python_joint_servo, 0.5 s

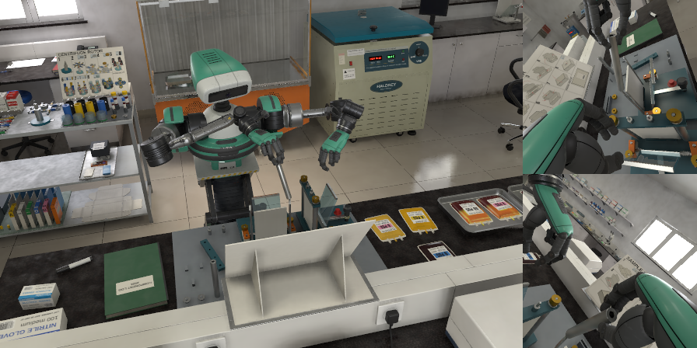R joints 108 16 -75 118 46 -82 73, 427 143 361, 40 21 -89, 77 45 45, 10, tips 15 33 124, 24 60 125, 6 56 125, -10 42 56, -22 42 51. L joints 106 86 -74 103 120 -84 -37, 428 343 314, 0 0 -100, -50 86 0, 24, tips 15 -27 124, 23 -66 126, 7 -67 125, -10 -40 66, -22 -39 59. Torso joints 240. Base. Camera 1816 -171 1187, -84 15 -52, 21 98 -4
right.servo_j([1.877, 0.286, -1.306, 2.060, 0.803, -1.429, 1.268])
right.gripper.move(0.010)
right.move_thumb(0.015, 0.033, 0.124)
right.move_index(0.024, 0.060, 0.125)
right.move_middle(0.006, 0.056, 0.125)
right.move_ring(-0.010, 0.042, 0.056)
right.move_little(-0.022, 0.042, 0.051)
left.servo_j([1.857, 1.495, -1.298, 1.802, 2.090, -1.474, -0.642])
left.gripper.move(0.024)
left.move_thumb(0.015, -0.027, 0.124)
left.move_index(0.023, -0.066, 0.126)
left.move_middle(0.007, -0.067, 0.125)
left.move_ring(-0.010, -0.040, 0.066)
left.move_little(-0.022, -0.039, 0.059)
torso.move(0.240)
base.move(0.000, 0.000, 0.000)

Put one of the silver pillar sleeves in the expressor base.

right.servo_j([1.920, 0.101, -1.252, 1.617, 1.114, -1.464, 0.981])
right.gripper.move(0.000)
right.move_thumb(0.016, 0.053, 0.117)
right.move_index(0.022, 0.050, 0.121)
right.move_middle(0.005, 0.047, 0.120)
right.move_ring(-0.010, 0.043, 0.056)
left.servo_j([1.858, 1.495, -1.298, 1.803, 2.090, -1.474, -0.641])
left.move_thumb(0.015, -0.028, 0.124)
left.move_middle(0.007, -0.066, 0.125)
left.move_little(-0.021, -0.039, 0.059)
